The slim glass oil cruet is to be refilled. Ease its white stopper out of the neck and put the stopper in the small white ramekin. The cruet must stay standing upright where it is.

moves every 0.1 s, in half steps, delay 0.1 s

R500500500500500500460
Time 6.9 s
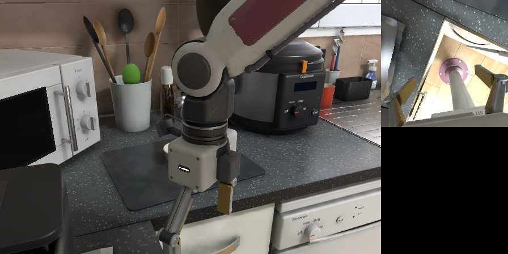C523 R506590350500600500555500583144

R499488512501502502460
R498470531504506507460
R497450557506512514500
R496436584509516519460
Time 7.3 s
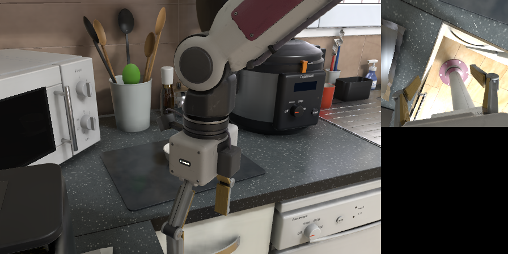C523 R506586354497600502558501582103

R496430605513520520461
R498430620515520521500
R499434626517522521500
R498438630519520522500
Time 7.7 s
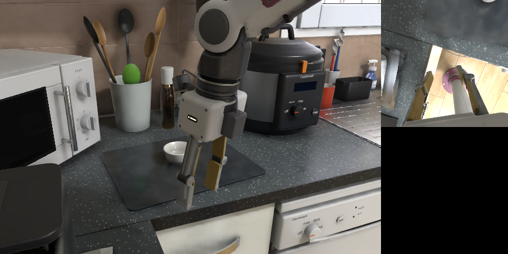C523 R505576370487599508565502576064

R497442632519520522500
R499446634521520522500
R498448636521518520500
R498450636522518518500
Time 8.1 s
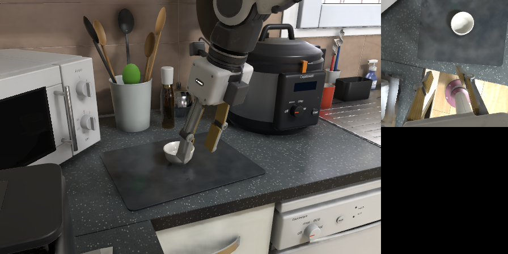C523 R505566394475594522574504567064

R498452638522516518500
R498454638522516516500
R498456638524514517500
R495458640524514517500
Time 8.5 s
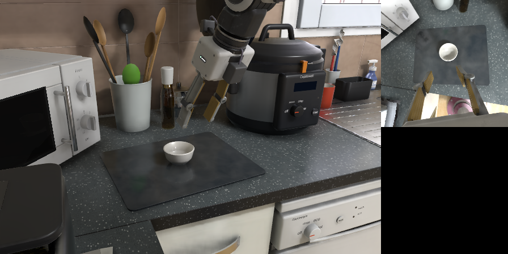C523 R505558416469588535579503561064

R493460639526512518500
R491462641525512515500
R491464641527510516500
R489466640527510514500
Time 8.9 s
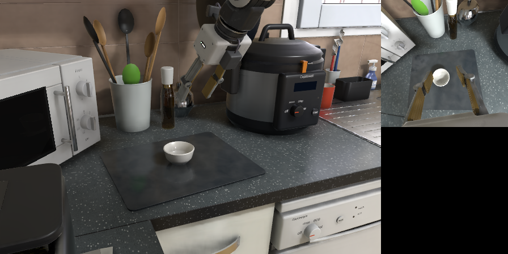C523 R504552439464580548583503556064

R487468639527508514500
R483470636525508513500
R478476627524506513500
R476480612522504512500
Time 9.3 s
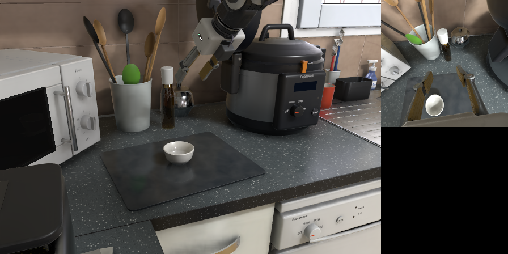C523 R502547461461570560585501553064

R476488589518502509500
R477492568515502506500
R482496545511500505500
hold
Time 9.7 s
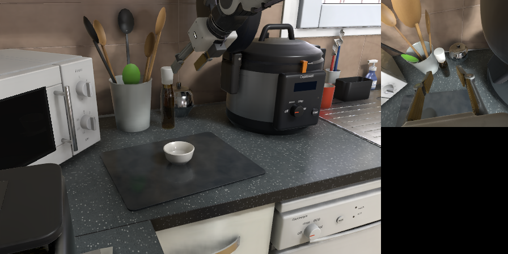C523 R498545474459563566585500552064

R495498511
hold
hold
hold
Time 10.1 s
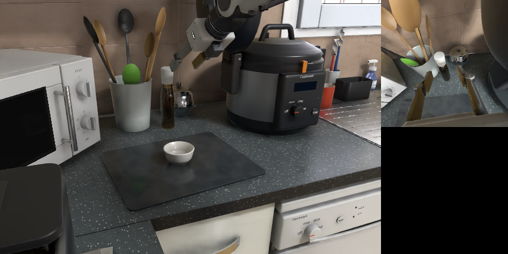C523 R498545475459562567585500552064

R481506516500500500485
R464510532
R449520550500498500500
R444522561
R448524561
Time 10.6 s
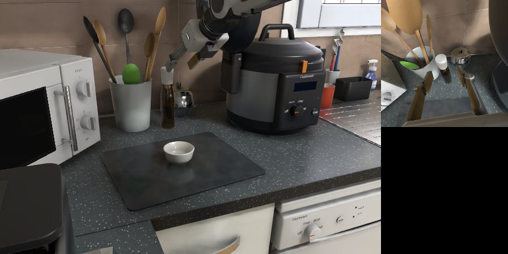C523 R492547481459562567585500553049

R456522556
R467518545
R476514535
R486508521
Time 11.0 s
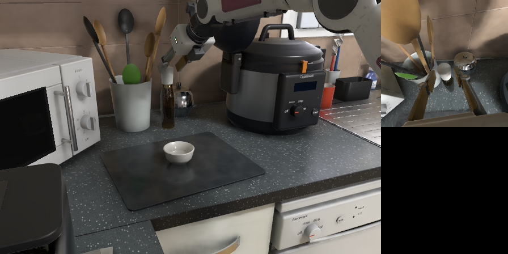C523 R485550490458562566585500553049

hold
hold
R499500502500500500460
R500500500500500500460
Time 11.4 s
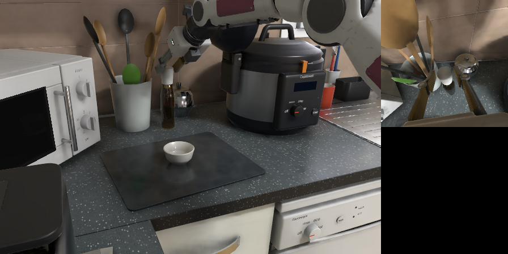C523 R484551491458562567585500553049

R500500500500500500460
hold
R500500500500500500460
hold
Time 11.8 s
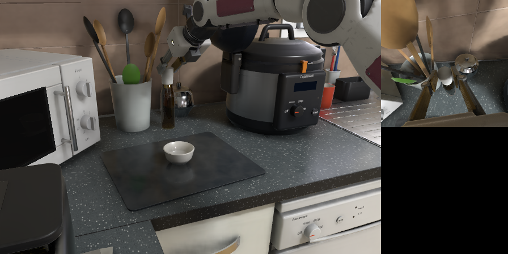C523 R484551491458562567585500553037

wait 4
R500496500
R500494500
R500490500
R500490500
R500490500
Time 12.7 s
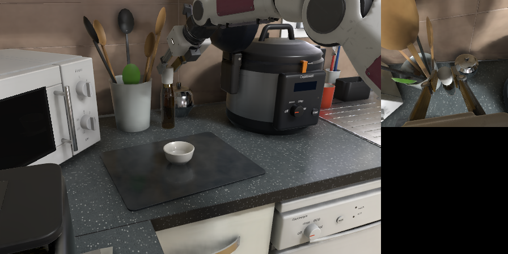C523 R484550491458562567585500553037

R500490500
R500488500
R500488500
hold
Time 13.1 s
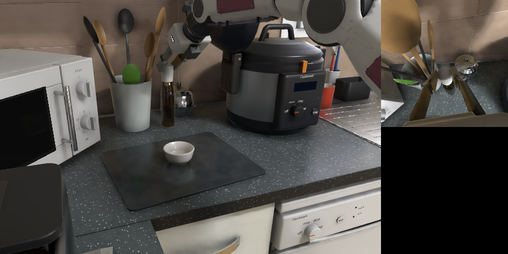C523 R484549491458562567585500553037

hold
hold
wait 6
R500508500
R500514500
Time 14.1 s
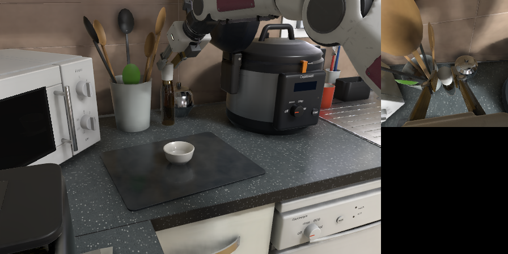C523 R484548491458562567585500553037

R500518500
R500516500
R502510501499500504500
R503504503496500507500
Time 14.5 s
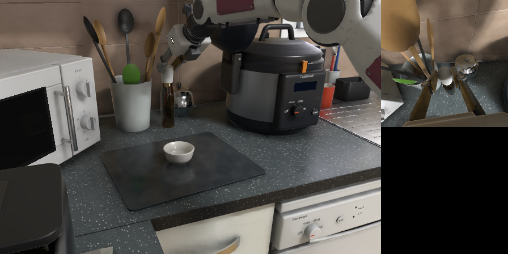C523 R484550491458562567585500553037

R501500502499500504500
R498500499501500496500
R495500496507500489500
R495498496507500489500
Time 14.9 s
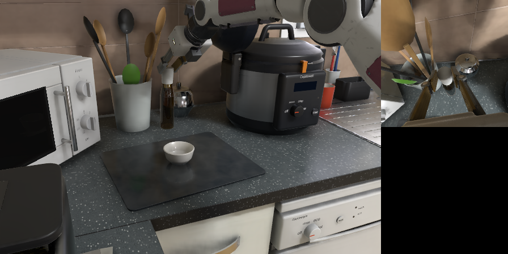C523 R484551492457562566585501553037

R499498498504500495500
R502498501497500503500
R503498503494500509500
R505498504493500511500
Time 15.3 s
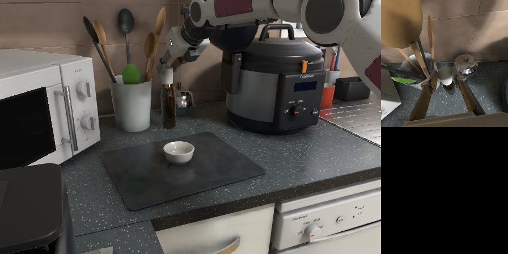C523 R484551491459562567585499553037

R502500501498500506500
R500500500502500499500
R497498497506500491500
R495498496507500489500
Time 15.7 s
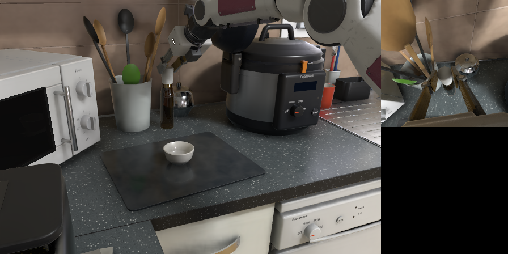C523 R484551492457561566585501553037

R499498498504500495500
R500498500499500502500
R501496502496500505500
R501494502
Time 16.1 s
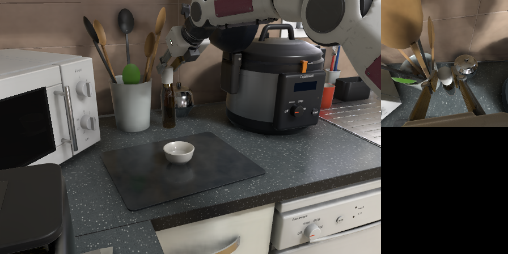C523 R484550491459561567585498553037

hold
hold
hold
hold
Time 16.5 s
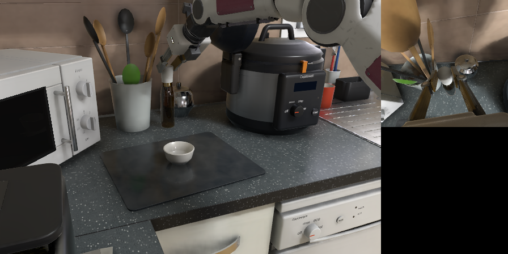C523 R484550492458561567585500553037

R500474500
R501456498
R501478498
R500516500
R500512500
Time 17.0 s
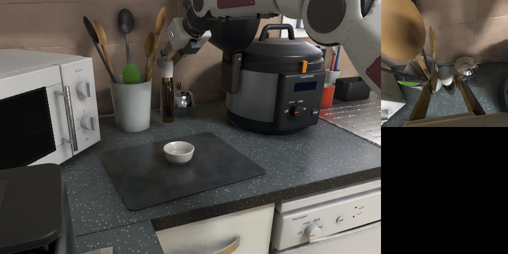C523 R484545491458562567585500553037

R500482500
R500482500
R500514500
R500532500
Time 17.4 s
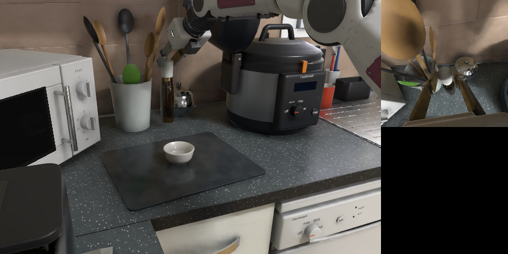C523 R484545491458562567585500553037

R500524500
hold
hold
hold
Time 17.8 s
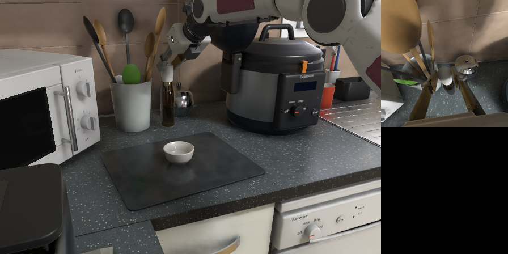C523 R484549492458561567585500553037

hold
R505458504
R509430505
R506468502
R499530498
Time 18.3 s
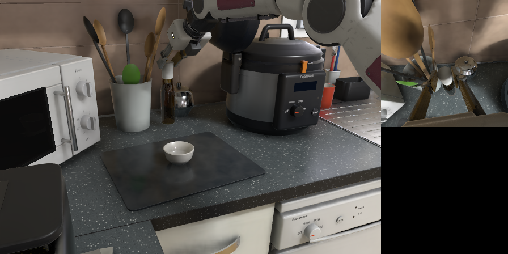C523 R485543492458561567585500553037

R498520501
R503470503
R502480501
R497530497
